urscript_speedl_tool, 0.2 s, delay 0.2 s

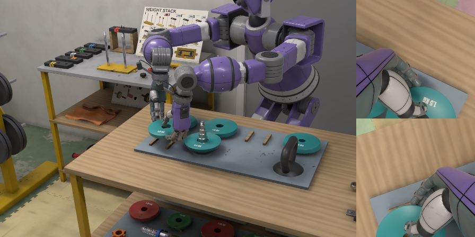R -113 730 1533, 4 68 -73, -19 73 66, 34, tips 15 24 125, 21 70 126, 4 76 127, -13 76 122. L -70 730 1424, -46 68 57, -30 -73 62, 34, tips 15 -24 124, 21 -70 126, 4 -76 127, -13 -75 122. Base. Camera 831, -2 43 90, 100 4 0

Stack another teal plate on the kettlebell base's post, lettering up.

speedl(in_tool([-0.138, -0.152, -0.009, -0.01, -0.03, -0.02]), a=5) # right
rq_move(209) # right
set_thumb([0.000, 0.000, 0.000]) # right
set_index([0.000, 0.000, 0.000]) # right
set_middle([0.000, -0.010, -0.002]) # right
set_ring([0.001, -0.012, -0.007]) # right
speedl(in_tool([-0.088, -0.013, -0.188, 0.01, 0.08, -0.06]), a=5) # left
rq_move(211) # left
set_thumb([0.000, 0.000, 0.000]) # left
set_index([0.000, 0.000, 0.000]) # left
set_middle([0.001, 0.012, -0.008]) # left
set_ring([0.001, 0.004, -0.005]) # left
set_base([0.000, 0.000, 0.00])
